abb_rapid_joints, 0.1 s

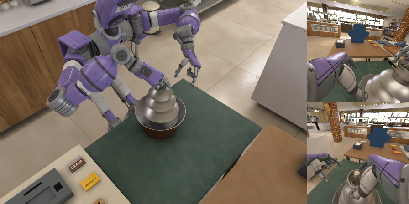R joints 122 53 -56 121 80 -79 79, 502 -85 316, 0 52 -85, 100 -1 -1, 43, tips 14 7 124, 15 86 126, 6 44 67, -10 41 60. L joints 134 54 -86 119 -105 51 -93, 541 45 261, 0 -64 -77, -100 0 0, 53, tips 15 0 125, 15 -93 126, 6 -44 74, -10 -40 66. Torso joints 297. Base. Camera 946 -652 977, -44 51 -74, 77 64 -1
T_ROB_R: MoveAbsJ [122.3,53.1,-55.7,121.3,80.3,-79.3,79.2], vmax, fine, tool0;
T_ROB_R: g_MoveTo 43.2;
T_ROB_R: Set_thumb [14.3,6.6,124.5];
T_ROB_R: Set_index [14.7,85.7,125.9];
T_ROB_R: Set_middle [6.4,43.9,66.8];
T_ROB_R: Set_ring [-10.2,41.4,59.6];
T_ROB_L: MoveAbsJ [133.8,54.1,-86.0,118.6,-105.2,50.6,-93.4], vmax, fine, tool0;
T_ROB_L: g_MoveTo 52.8;
T_ROB_L: Set_thumb [15.3,-0.5,124.7];
T_ROB_L: Set_index [14.7,-92.9,125.5];
T_ROB_L: Set_middle [6.5,-43.7,74.0];
T_ROB_L: Set_ring [-10.0,-40.5,65.9];
Set_torso [297.4];
Set_base [0.0,0.0,0.0];

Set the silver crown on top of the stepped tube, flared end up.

T_ROB_R: g_MoveTo 53.1;
T_ROB_R: Set_thumb [14.3,0.6,124.5];
T_ROB_R: Set_index [14.8,93.8,125.8];
T_ROB_R: Set_middle [6.4,43.9,72.8];
T_ROB_R: Set_ring [-10.2,40.4,63.9];
T_ROB_L: g_MoveTo 52.9;
T_ROB_L: Set_index [14.8,-93.1,125.5];
T_ROB_L: Set_middle [6.5,-43.5,73.5];
T_ROB_L: Set_ring [-10.0,-40.5,66.0];
Set_base [-0.1,0.2,0.0];
